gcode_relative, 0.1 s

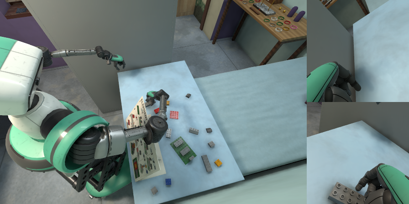R 515 -128 747, -18 11 -98, 50 86 0, 23, tips 15 20 124, 15 72 125, 7 43 74, -10 40 66, -22 39 60. L 607 200 868, 0 0 -100, -88 47 0, 14, tips 15 -27 124, 15 -67 125, 7 -43 74, -10 -40 66, -21 -39 60. Base. Camera 39 -489 1697, 44 30 -85, 53 -85 -3

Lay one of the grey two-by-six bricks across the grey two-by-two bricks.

T1 G91 G1 X0.4 Y-0.2 Z-1.5 A0.0 B0.0 C0.0 S1.9
T1 M100 (thumb) 0.0 3.6 0.0
T1 M100 (index) 0.0 3.3 0.0
T2 G91 G1 X0.0 Y0.0 Z0.0 A0.0 B0.0 C0.0 S13.6
